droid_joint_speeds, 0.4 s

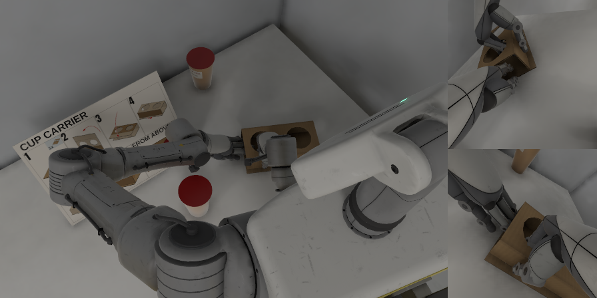R joints 19 26 -69 110 -4 -91 89, 447 -75 24, -11 3 -99, 96 -24 -12, 0, tips 16 33 133, 24 46 133, 6 46 130, -11 47 129. L joints 55 38 -97 97 68 -26 -18, 502 51 -5, 1 5 -100, 2 100 5, 39, tips 30 -104 101, 29 -155 104, 4 -165 110, -19 -157 105. Torso joints 923. Base. Camera -51 238 1162, 45 -16 -88, -36 -93 -1

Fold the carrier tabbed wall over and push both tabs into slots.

[0.01, 0.00, 0.02, 0.04, 0.01, -0.04, -0.02, 1.00, 0.000, 0.000, 0.000, -0.002, -0.007, -0.003, 0.000, 0.000, 0.000, 0.000, 0.000, 0.000, 0.00, 0.00, 0.00, 0.01, -0.01, 0.00, 0.01, 0.76, 0.000, 0.000, 0.000, 0.000, 0.000, 0.000, 0.001, -0.003, -0.002, 0.000, 0.000, 0.000, 0.000, 0.000, 0.000, 0.000]
